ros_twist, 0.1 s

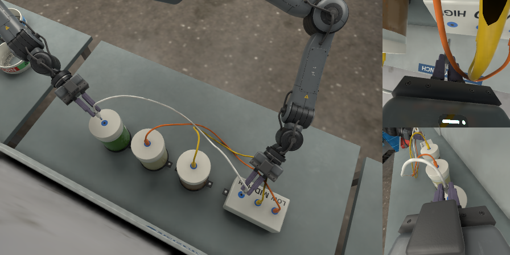R 492 -47 252, 37 82 -43, 91 -41 0, 13. L 577 507 169, 82 -38 -43, 42 91 1, 13. Base. Camera 757 380 998, -37 -12 -92, -29 96 -1

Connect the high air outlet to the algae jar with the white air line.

right_twist: {linear: {x: 0.000, y: 0.000, z: 0.000}, angular: {x: 0.00, y: 0.00, z: 0.00}}
right_gripper: {position: 0.000}
left_twist: {linear: {x: 0.000, y: 0.000, z: 0.000}, angular: {x: 0.00, y: 0.00, z: 0.00}}
left_gripper: {position: 0.000}
cmd_vel: {linear: {x: 0.000, y: 0.000}, angular: {z: 0.00}}
